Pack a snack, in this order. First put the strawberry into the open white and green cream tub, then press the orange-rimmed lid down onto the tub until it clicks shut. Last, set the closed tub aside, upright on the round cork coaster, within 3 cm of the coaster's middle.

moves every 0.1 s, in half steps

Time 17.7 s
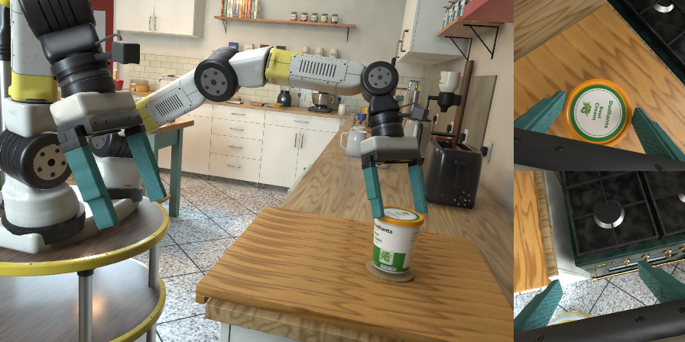C513 R465547382541591489474500403110e394457461 L576563449519590461409502459097e479504505

L496506502
hold
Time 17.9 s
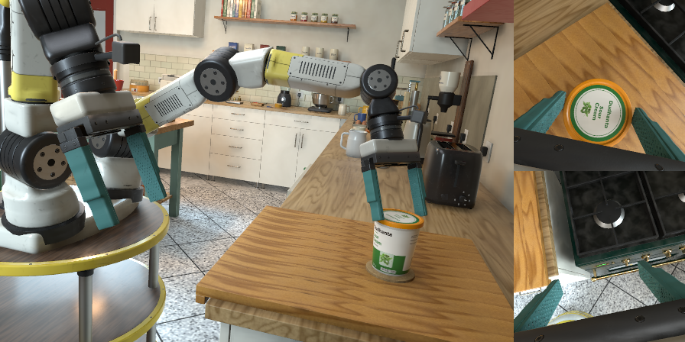C513 R465547382541591489474500403110e394457461 L576564449519590461409502459097e478504504

hold
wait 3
L496494502
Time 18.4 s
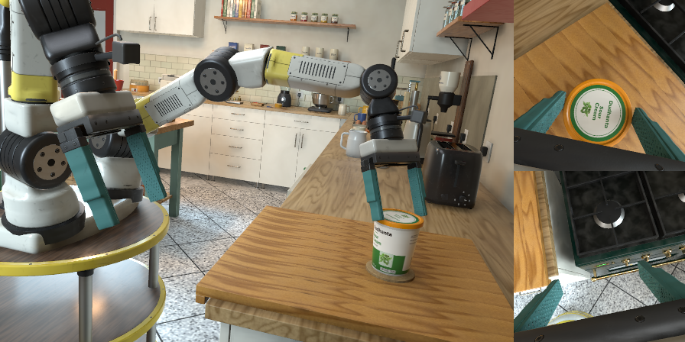C513 R465547382541591489474500403110e394457461 L575564449519590461409502459097e478504504

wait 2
L497496503
hold
L497498503500500500513
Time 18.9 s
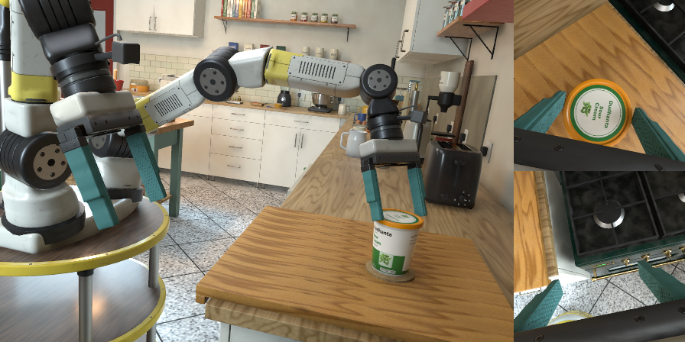C513 R465547381541591489474500403110e394457461 L575564449519590461409502459097e478504504

hold
hold
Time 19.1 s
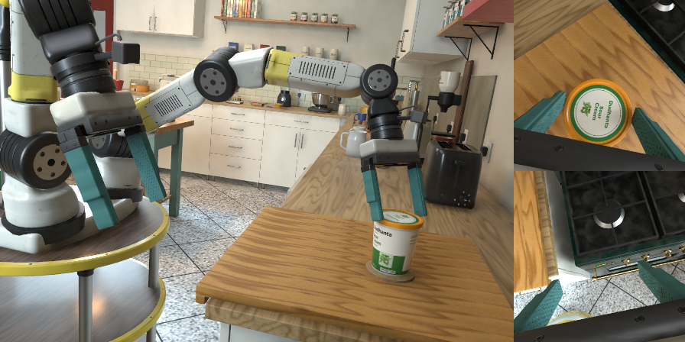C513 R465547382541591489474500403110e394457461 L575564449519590461409502459103e478504504

hold
L496498505
